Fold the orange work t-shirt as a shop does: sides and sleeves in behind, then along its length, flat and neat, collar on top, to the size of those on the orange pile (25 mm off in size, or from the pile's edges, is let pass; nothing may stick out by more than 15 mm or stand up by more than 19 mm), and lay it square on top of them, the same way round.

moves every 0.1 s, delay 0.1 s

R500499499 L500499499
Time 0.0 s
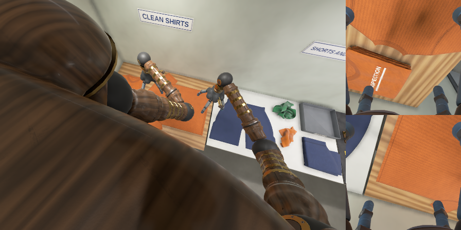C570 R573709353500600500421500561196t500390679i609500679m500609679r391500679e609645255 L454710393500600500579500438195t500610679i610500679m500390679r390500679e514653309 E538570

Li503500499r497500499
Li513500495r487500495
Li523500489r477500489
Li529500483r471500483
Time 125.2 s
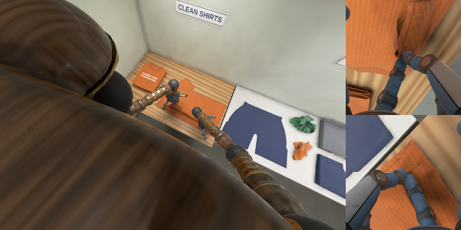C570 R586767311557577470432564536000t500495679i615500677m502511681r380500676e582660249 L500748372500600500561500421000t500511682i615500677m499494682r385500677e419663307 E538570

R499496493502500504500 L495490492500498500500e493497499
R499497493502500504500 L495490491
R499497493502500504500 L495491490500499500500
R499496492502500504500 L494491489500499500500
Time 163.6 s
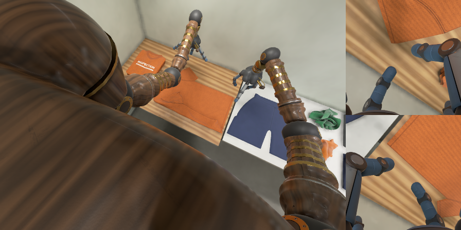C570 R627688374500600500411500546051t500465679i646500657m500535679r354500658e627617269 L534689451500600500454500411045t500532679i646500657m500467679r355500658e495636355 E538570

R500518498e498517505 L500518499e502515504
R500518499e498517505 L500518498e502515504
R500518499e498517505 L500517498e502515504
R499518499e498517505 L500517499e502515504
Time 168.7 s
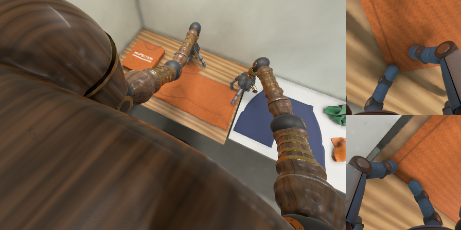C570 R631709380500600500411500546033t500474679i645500658m500526679r354500657e618619278 L537709457500600500454500411032t500526678i646500657m500474678r355500658e497630361 E538570

R496503500t500505500m500495500 L498502496t500496501
R497502499m500496500 L498502495t500496500m500504500
R497502499t500504500m500496500 L498502495t500495500m500505500
R496502499t500504501m500496501 L498502495t500495500
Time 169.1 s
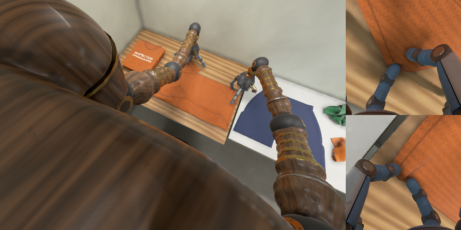C570 R630709381500600500411500546021t500480678i645500658m500520678r354500657e617619278 L537709456500600500454500411022t500520679i646500657m500479679r355500658e496631360 E538570

R496502500t500504501m500496501 L499502495t500495500m500504500
R496502500t500504500m500496500 L499502495t500495500m500504500
Rt500505500m500495500 L498502496t500495500m500504500
R497503499t500504500m500496500 L498502496t500496500m500504500
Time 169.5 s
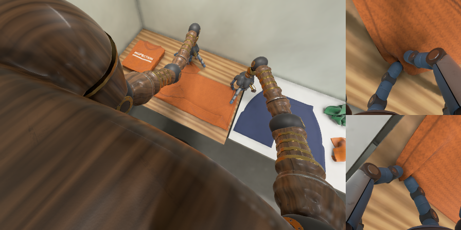C570 R629709381500600500411500546009t500486679i645500658m500515679r354500657e617619279 L536709455500600500454500411009t500514679i646500657m500485678r355500658e496633358 E538570

R496502499t500504501m500496501 L499502495t500496500m500504500
R496502499t500504500m499496500 L499502495t500496500m500504500
R497503499t500499500m500495500 L499502496t500496500m500504500
Rm500493501 Lt500495500m499500500
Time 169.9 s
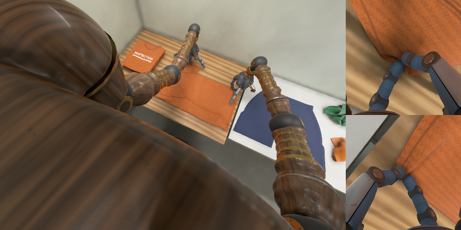C570 R628709382500600500411500546001t500490680i645500658m500511680r354500657e617619279 L536709454500600500454500411001t500509679i646500657m500488679r355500658e496634357 E538570

Rt500509495i499500500m500490494r501500501 Lt500494500m500501499
Rt500520489i497500503m500479484r506500505 Lt500489493i497500502m500516491r503500503
Rt500529482i493500505m500469473r508500506 Lt500481486i494500505m499530481r507500506
Rt500528482i492500506m500465472r508500506 Lt500475481i492500506m500538473r508500506
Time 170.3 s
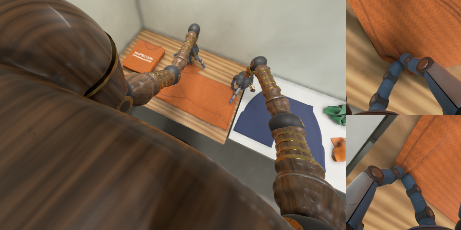C570 R628709382500600500411500546000t500489680i642500661m500509680r356500659e617619280 L536709454500600500454500411000t500506680i645500658m500487680r355500658e496634357 E538570

Ri492500506r508500506 Li492500506r508500506
Ri492500505r508500505 Lt500474482i492500506r508500506
Ri492500505r508500505 Li492500505r508500505
R498503498i492500505r508500505 L499502497i492500505r508500505
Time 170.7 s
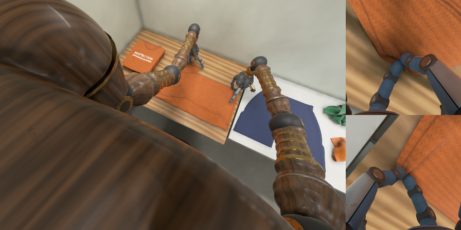C570 R628709382500600500411500546000t500491679i632500668m500510680r367500667e617619279 L536709454500600500454500411000t500507680i636500665m500488679r365500666e496634357 E538570

R498502498i492500505r507500504 L499500496i492500505r508500505
R498501498i492500505r507500504 L499498496i492500505r508500505
R498500497i494500503r507500504 L499495496i492500505r509500505
R498499497r506500503 L499493496i491500504
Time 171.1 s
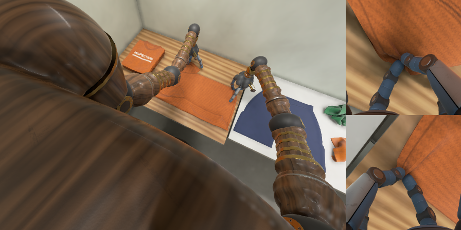C570 R628709381500600500411500546000t500491679i623500674m500510680r376500672e617619279 L535709453500600500454500411000t500507680i626500672m500488679r375500673e495635356 E538570

R498497497r506500503 L499492496i492500504r504500502
R498496497i498500501r505500503 L499492496r503500501
R499496497501500500500i497500501 L498491496
R499495497 L498491495r503500501
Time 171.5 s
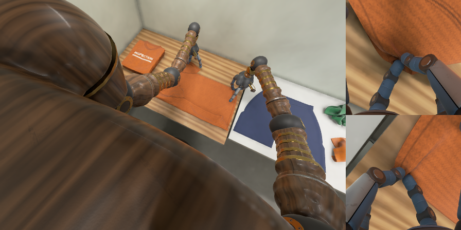C570 R627708381500600500411500546000t500491679i619500676m500510680r383500676e617619278 L535706452500600500454500411000t500507680i616500677m500489679r382500676e495637355 E538570

R499495496e503496501 L498491495
R499495496i499500500 L499490495
R499495497501500500500 L499489496
R498494497 L498489495
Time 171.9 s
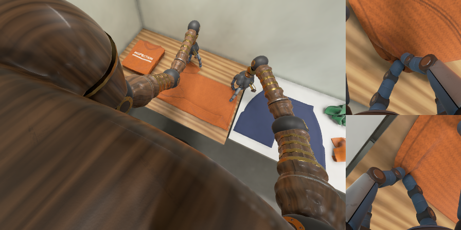C570 R627706380500600501411500546000t500491679i616500677m500510680r385500677e619619276 L534702450500600500454500411000t500507680i615500677m500489679r384500677e494638353 E538570

R499494496 L497489494
R499494496 L497489494
R498494496501500499500 L497489494
R498495495 L497488494
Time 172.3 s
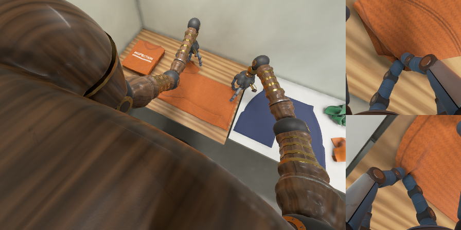C570 R627704379500600502411499546000t500491679i615500677m500510680r385500677e621619274 L533698449500600500454500411000t500507680i615500677m500489679r385500677e494640352 E538570

R498495495 L497487493
R498494495 L497488492
R498494495 L496488492
R498494494501500500500 L496488492
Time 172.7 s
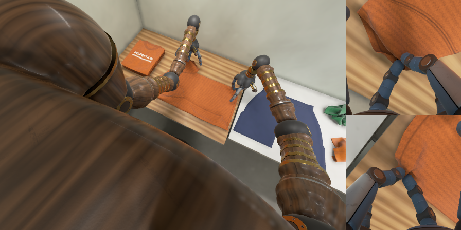C570 R626702378501600502411500546000t500491679i615500677m500510680r385500677e622620271 L532693446500600500454500411000t500507680i615500677m500489679r385500677e493641350 E538570

R497494494 L496487491
R498495494 L496487491
R498495494501500499500 L496487491
R497495494 L495488490
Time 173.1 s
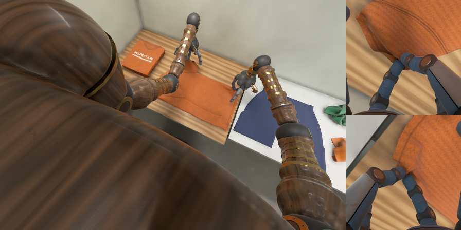C570 R625700376501600503411500546000t500491679i615500677m500510680r385500677e624622269 L530687443500600500454500411000t500507680i615500677m500489679r385500677e493643349 E538570

R497495493 L495489489
R497495493 L495489489
R497495494501500500500 L496489490500500500500e508501494
R497496494 L496489491501500500500e523499487
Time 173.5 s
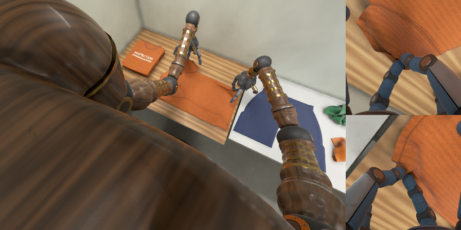C570 R624698374502600505411500546000t500491679i615500677m500510680r385500677e625623265 L528683439500600500454500411000t500507680i615500677m500489679r385500677e492645346 E538570

R498496493 L496491490501500500500e534496482
R498496493 L495492488501500500500e535495482
R498496494501500500500 L495492487e530495483
R497496494501500499500 L494491487501500501500e527494485
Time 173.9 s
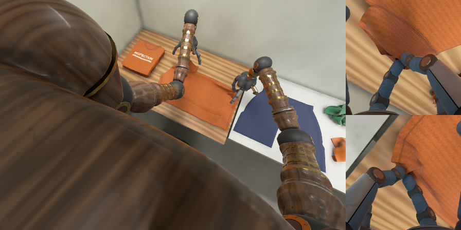C570 R623696371503600505411500546000t500491679i615500677m500510680r385500677e626624263 L526679435502600502454502411000t500507680i615500677m501489679r385500677e503645338 E538570

R497496493 L493491487501500500500e524494485
R496496492 L493492486501500500500e521495486
R496496492501500500500 L494493486e518495487
R496497493 L494493486501500501500e516496488
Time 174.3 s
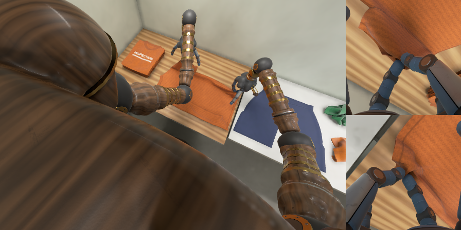C570 R622695369503600506411500546000t500491679i615500677m500510680r385500677e627626260 L523676430503600503454504411000t500507680i615500677m501489679r385500677e513644331 E538570

R497497493 L493493486502500500500e511499487
R497497493501500499500 L493494486503500499500e506503486
R496497493 L492495486503500499500e502505487
R496498492 L492495486503500499500e501506487
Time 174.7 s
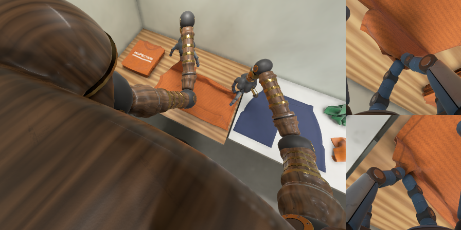C570 R620694366504600508411500546000t500491679i615500677m500510680r385500677e627628256 L520673424504600507454508412000t500507680i615500677m501489679r385500677e517645324 E538570

R497498493 L493496486503500499500e500506487
R497499493501499500500 L494497487503500498500e498507487
R496499493 L493498487503500498500e496507488
R496499493 L493498487503500499500e495507488
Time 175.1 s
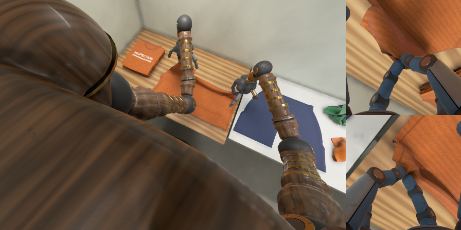C570 R619693364504599509411500546000t500491679i615500677m500510680r385500677e628629253 L517671419506599512454514412000t500507680i615500677m501489679r385500677e516649317 E538570

R497498493 L493499487503500499500
R497499494500500499500 L493500488502500498500
R497500494501501499500 L494500488503500498500
R497499495 L494500489503500498500
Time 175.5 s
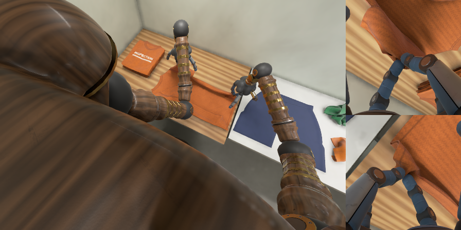C570 R618693361505599510411500546000t500491679i615500677m500510680r385500677e628631251 L514671414509598517455519413000t500507680i615500677m501489679r385500677e512653311 E538570

R498499494 L494501489503500498500
R497500494 L495501489504500498500
R497501495 L494501490504500498500
R497501496501499500500 L494502491503500498500
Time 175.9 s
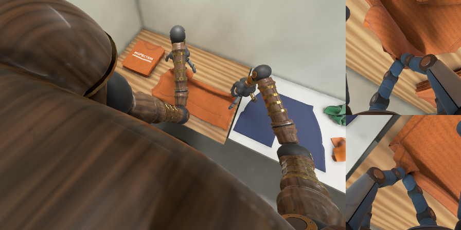C570 R617693359505599510411500546000t500491679i615500677m500510680r385500677e628632248 L513672409512597522455525414000t500507680i615500677m501489679r385500677e507658304 E538570

R498500496 L495502491503500498500
R498500495 L496501491503500498500
R498500496500501499500 L495502492503500498500
R498500496 L495502493502500499500e490506490
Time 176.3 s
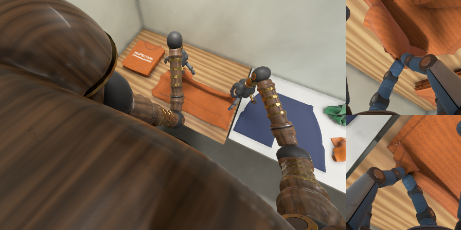C570 R616694357505599511411499546000t500491679i615500677m500510680r385500677e628634246 L511672406514595527456531416000t500507680i615500677m501489679r385500677e500662299 E538570

R498500497 L496501493502500499500e491505491
R498500497501500500500 L497501494502500499500e489505492
R498500497 L497501494502500499500e489505493
R499500497 L497501495502500499500
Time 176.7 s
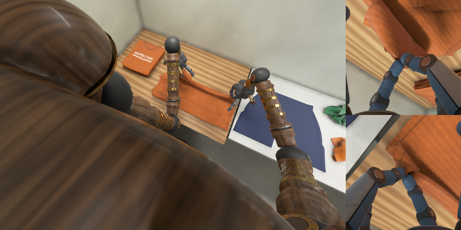C570 R615694356506599512411500546000t500491679i615500677m500510680r385500677e627635245 L509673403516594531457535417000t500507680i615500677m501489679r385500677e494665295 E538570

R499500497 L498500496
hold
hold
hold
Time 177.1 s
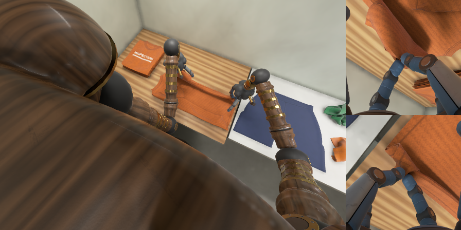C570 R615694356506599512411500546000t500491679i615500677m500510680r385500677e627635244 L509674402517593533457537417000t500507680i615500677m501489679r385500677e490666293 E538570

hold
R499499500 L499500500
R498499500
R498499500 L499500500
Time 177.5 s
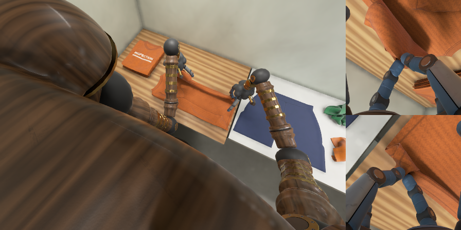C570 R615695356506599512411500546000t500491679i615500677m500510680r385500677e627635245 L509674402517593532457536417000t500507680i615500677m501489679r385500677e491666293 E538570

hold
hold
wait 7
L499500498501500499500
L498500497
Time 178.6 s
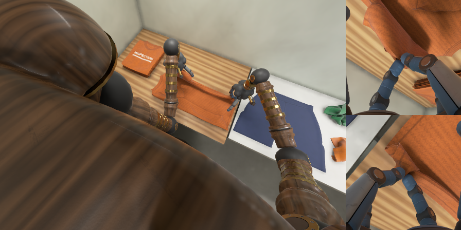C570 R615695356506599512411500546000t500491679i615500677m500510680r385500677e627635245 L509674402517593533457537417000t500507680i615500677m501489679r385500677e491666293 E538570

L497501496501500499500
R499500498501500499500 L498501496502500499500
L498501496
L497501495502500499500
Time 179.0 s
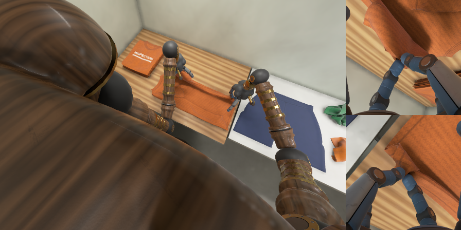C570 R615695355507599513411500546000t500491679i615500677m500510680r385500677e627635244 L508675401518592535458539418000t500507680i615500677m501489679r385500677e485668291 E538570

R499500499501500500500 L497502495
L497503495502500499500e480505496
R499500498501500499500 L497503494502500498500e482504494
L497502494e487502494
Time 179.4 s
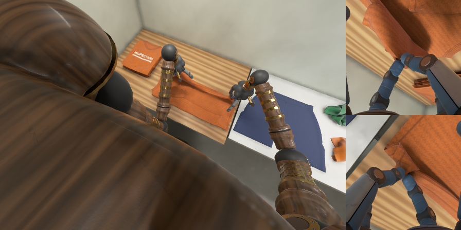C570 R615695355507599514411500546000t500491679i615500677m500510680r385500677e627636243 L507675400519591538458542419000t500507680i615500677m501489679r385500677e476670290 E538570

R499500498501500499500 L498501495502501499500e495501492
R499500498 L497501495503501499500e507500486
R499500498501500500500 L497502493503500498500e518498480
R499500497 L497503492e524495478
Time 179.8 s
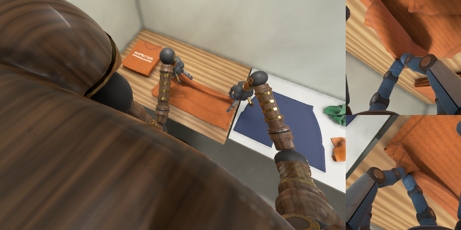C570 R615695355508599515411500546000t500491679i615500677m500510680r385500677e627637242 L507676398522589540459546421000t500507680i615500677m501489679r385500677e475670285 E538570

R499501497501500499500 L497504492502500499500e525494478
R499501498502500499500 L496504493503500499500e521494479
R498501498 L496504493503499499500
R498500498501500499500 L496503493503499499500
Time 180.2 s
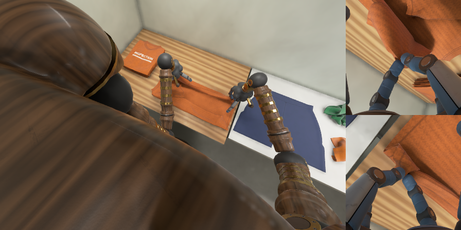C570 R614696355509598517411500546000t500491679i615500677m500510680r385500677e626638241 L505678395524587544460550423000t500507680i615500677m501489679r385500677e486668274 E538570

R498500498501500499500 L496504493503500499500e521491480
R499500498502500499500 L496504493503500499500e524490481
R499500498 L497504493503500499500e521490482
R499500498501500499500 L497504493503500499500e519490484
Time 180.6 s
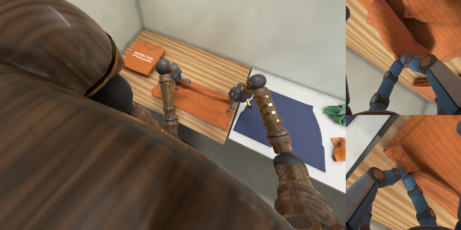C570 R614696354510598519411500546000t500491679i615500677m500510680r385500677e626639239 L504680393525584548461554425000t500507680i615500677m501489679r385500677e495664265 E538570

R498500498 L496504494503500498500e518489485
R498501498501500499500 L496504494503499498500e517489486
R498501498 L496504494503499499500e516490487
R498500498501500500500 L497504494503500499500e516490489
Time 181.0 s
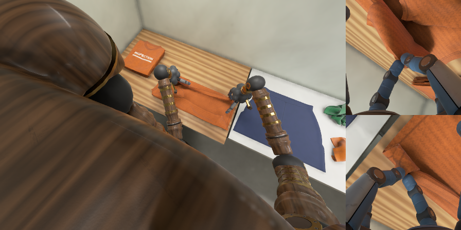C570 R614697353511597520411500546000t500491679i615500677m500510680r385500677e625640238 L503682390527581552463558428000t500507680i615500677m501489679r385500677e503659258 E538570

R499500498502500500500 L497504495503500499500e516489490
L497504495503500499500e515489491
R498500499501500499500 L496504495e514490493
R498500499 L496503495502499499500e513490494
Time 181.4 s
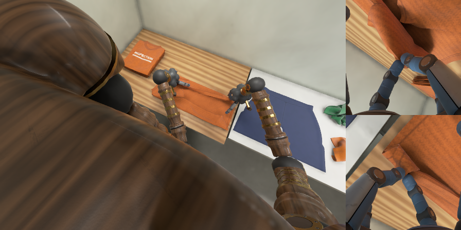C570 R614697353511597522411499546000t500491679i615500677m500510680r385500677e625641236 L502684389529578555464562431000t500507680i615500677m501488679r385500677e510654254 E538570

R498500499501500499500 L497503496502499499500e513491495
R498500498 L498503496502500499500e513491497
L498503496502500499500e511492497
R499500499 L497502497e506495497
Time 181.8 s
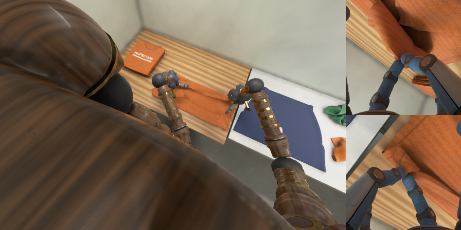C570 R613698353512596523411500546000t500491679i615500677m500510680r385500677e624642235 L501685387530576557465565432000t500507680i615500677m501488679r385500677e516650251 E538570

R499500499501500500500 L498502497501500499500
L498502498
L498501498501500500500
L498500499501500500500
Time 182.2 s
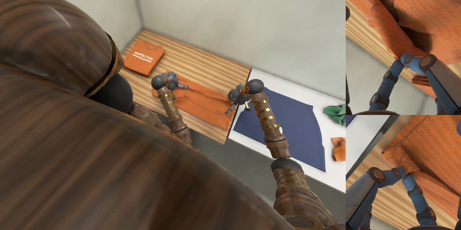C570 R613698353512596524411499546000t500491679i615500677m500510680r385500677e624642234 L500686386530575559465566433000t500507680i615500677m501488679r385500677e517648249 E538570

hold
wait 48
L499500499
R499499499 L499501498
L498501497
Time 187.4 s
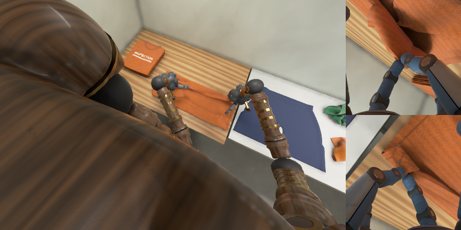C570 R613698353512596524411499546000t500491679i615500677m500510680r385500677e624642234 L500686386530575559465566434000t500507680i615500677m501489679r385500677e517648249 E538570

L498501497
R498499499499500500500 L498502497e505497502
L497503497e510494504
R499500499499500500500 L497503497e511493504
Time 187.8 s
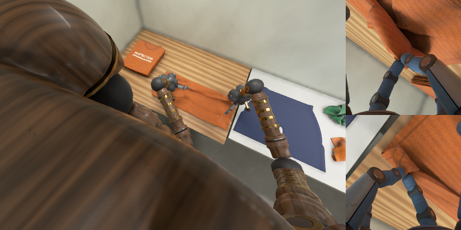C570 R613698352512597523411500546000t500491679i615500677m500510680r385500677e624642234 L500687385530575559465566434000t500507680i615500677m501489679r385500677e519647248 E538570

L497502497499500500500e510494504
R499499499499500500500 L497502496e507495502
R498499499499500501500 L497503496e503497499
R498499499499500501500 L497504496e501499498
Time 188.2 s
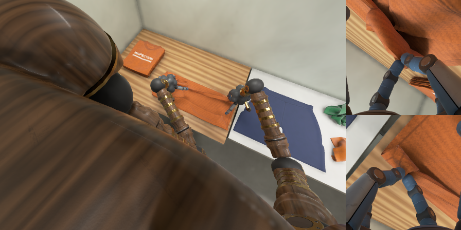C570 R613698352511597522411500546000t500491679i615500677m500510680r385500677e624642235 L499689383530575558465566433000t500507680i615500677m501489679r385500677e522644249 E538570

L497503495
R499500499499500500500 L497503495
R499500499498500500500 L497503496
R498499499 L496504496499500501500
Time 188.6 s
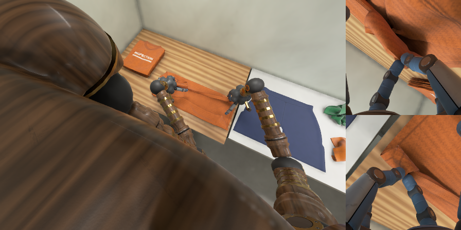C570 R613698352510597520411500546000t500491679i615500677m500510680r385500677e624642235 L498690381530575558465566433000t500507680i615500677m501489679r385500677e523643247 E538570

R498499499499500501500 L496504496
R498500499499500501500 L497504495
L497504495
R499499499499500500500 L496503496
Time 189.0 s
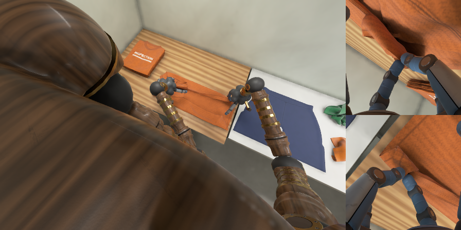C570 R612699351509598519411500546000t500491679i615500677m500510680r385500677e625641236 L497692379530576558465565433000t500507680i615500677m501489679r385500677e523643246 E538570

R499499499498500501500 L496503497499500500500
R498499499 L497503497
L497503497
R498500499499500500500 L497503497
